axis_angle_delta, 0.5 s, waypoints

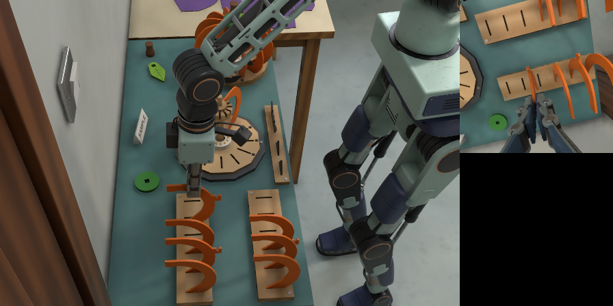R 577 233 971, 7 1 -100, 11 99 1, 3. Base. Camera 641 892 1848, -13 -63 -76, -98 19 1

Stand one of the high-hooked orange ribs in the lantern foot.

position: -9.3 -15.6 6.1; rotation: -0.03 -0.01 1.00 16.6; gripper: 0.0
base: 0.0 0.0 0.0
